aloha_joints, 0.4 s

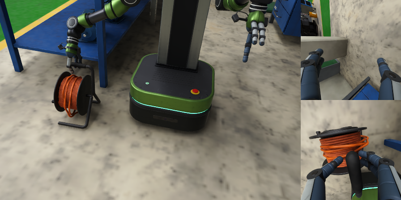R joints 83 -1 64 45 -64 79, 189 -545 297, 0 0 -100, -100 4 0, 39, tips 0 -28 145, 12 26 147, -12 30 146. L joints 15 -18 140 3 -112 -14, 428 280 664, 77 0 -64, -64 0 -77, 126, tips 0 75 145, 12 -74 147, -12 -74 147. Torso joints 340. Camera 1296 75 1042, -78 -13 -61, -21 98 7
[0.262, -0.318, 2.443, 0.050, -1.956, -0.238, 1.00, 0.000, 0.075, 0.145, 0.012, -0.074, 0.147, -0.012, -0.074, 0.147, 1.453, -0.014, 1.125, 0.780, -1.124, 1.370, 0.31, 0.000, -0.028, 0.145, 0.012, 0.026, 0.147, -0.012, 0.030, 0.146, 0.340]

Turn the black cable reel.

[0.263, -0.317, 2.444, 0.051, -1.957, -0.239, 1.00, 0.000, 0.075, 0.145, 0.012, -0.074, 0.147, -0.012, -0.074, 0.147, 1.453, -0.081, 1.340, 0.737, -1.233, 1.482, 0.98, 0.000, -0.076, 0.145, 0.012, 0.069, 0.147, -0.012, 0.073, 0.146, 0.340]
